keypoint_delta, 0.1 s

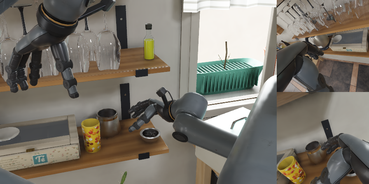R -29 461 841, -82 57 4, 3 -2 100, 80, tips 17 -1 123, 28 95 125, 6 96 124, -17 95 121. L -179 215 537, 0 100 0, 87 0 -50, 96, tips 17 13 122, 29 -106 123, 6 -107 125, -18 -107 121. Camera 564, -1 40 92, 100 3 0

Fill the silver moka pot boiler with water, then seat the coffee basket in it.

R467526479478474518494476517t500500500i500500500m500500500r500500500 L500500500500500500500500500
